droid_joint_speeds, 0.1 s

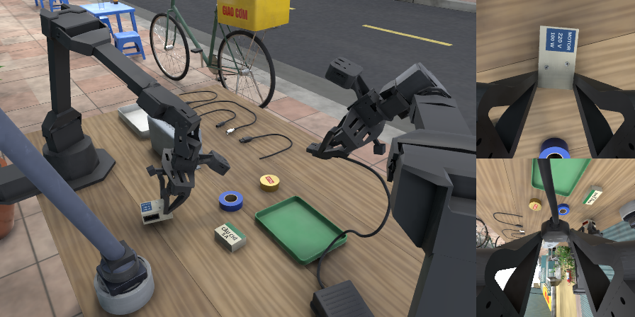R joints 32 12 85 42 73 -84, 384 -117 220, -16 65 -74, -96 -27 -3, 33. L joints 67 18 104 14 72 40, 160 124 45, -29 11 -95, 36 93 0, 40. Camera -115 -482 577, 52 66 -54, 78 -63 -1

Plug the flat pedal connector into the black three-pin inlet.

[0.61, -0.05, -0.17, -0.07, 0.06, 0.30, 0.57, -0.11, -0.25, 0.40, 0.21, -0.36, 0.67, 0.47]
